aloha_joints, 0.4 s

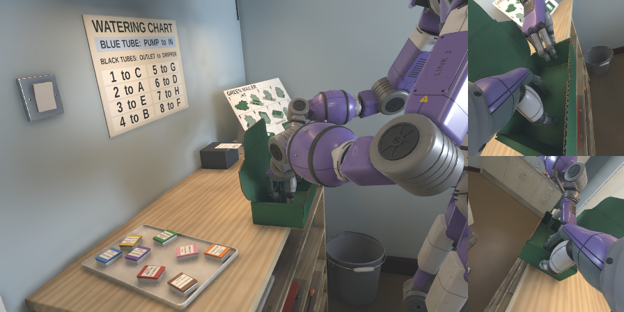R joints 30 24 -31 82 76 -74 -74, 390 -62 859, 0 19 -98, -2 98 19, 12, tips 15 36 123, 23 63 125, 6 63 125, -10 43 56. L joints 30 35 -48 97 51 -51 -19, 393 82 837, 0 0 -100, -55 84 0, 50, tips 15 -13 124, 23 -77 125, 6 -77 125, -10 -40 66. Torso joints 538. Base. Camera 173 869 1241, 39 -87 -30, -92 -37 -11
[0.517, 0.619, -0.835, 1.689, 0.894, -0.891, -0.336, 0.52, 0.015, -0.013, 0.124, 0.023, -0.077, 0.125, 0.006, -0.077, 0.125, -0.010, -0.040, 0.066, 0.522, 0.414, -0.536, 1.433, 1.330, -1.294, -1.285, 0.12, 0.015, 0.036, 0.123, 0.023, 0.063, 0.125, 0.006, 0.063, 0.125, -0.010, 0.043, 0.056, 0.538, 0.000, 0.000, 0.000]

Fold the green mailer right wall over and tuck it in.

[0.502, 0.625, -0.838, 1.673, 0.900, -0.865, -0.357, 0.60, 0.016, -0.005, 0.124, 0.024, -0.078, 0.126, 0.006, -0.077, 0.125, -0.010, -0.040, 0.066, 0.497, 0.409, -0.474, 1.374, 1.455, -1.298, -1.410, 0.00, 0.020, 0.073, 0.103, 0.020, 0.043, 0.118, 0.006, 0.046, 0.117, -0.010, 0.043, 0.056, 0.537, 0.000, 0.000, 0.000]
